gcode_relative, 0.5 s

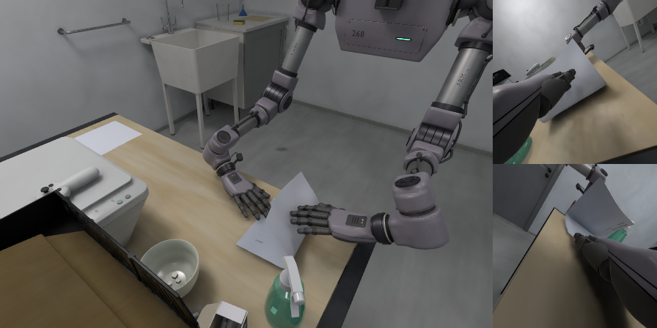R 474 -178 701, 11 35 -93, 26 89 37, 30, tips 55 104 74, 30 143 97, 5 154 102, -20 144 98, -44 123 85. L 503 86 786, 4 -31 -95, -13 94 -31, 30, tips 55 -104 74, 30 -143 97, 5 -154 102, -20 -145 97, -44 -122 85. Base. Camera 966 171 1347, -64 -47 -61, -59 81 -1

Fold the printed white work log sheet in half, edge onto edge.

T1 G91 G1 X0.0 Y0.0 Z0.0 A0.0 B0.0 C0.0 S14.3
T1 M100 (middle) 0.0 -1.0 0.6
T2 G91 G1 X1.1 Y-32.0 Z-27.8 A0.0 B0.0 C0.0 S29.2
